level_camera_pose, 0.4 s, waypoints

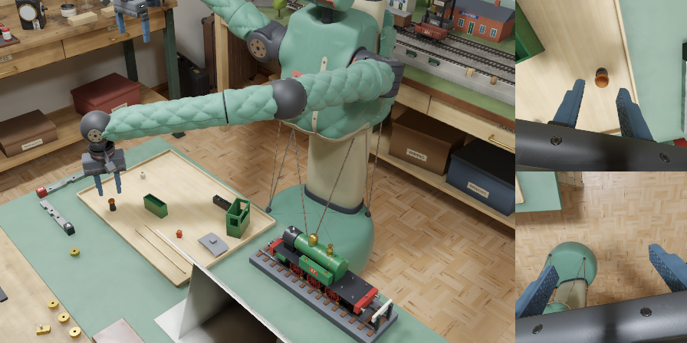R -407 717 1726, 0 100 0, -79 0 61, 110. L -414 968 1207, 0 100 0, -97 0 -25, 39. Base. Camera 1047, 0 60 80, 100 -1 0
R398679681500600500421500561110 L397742552500600500403500475039 B500500500

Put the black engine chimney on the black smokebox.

L396754552
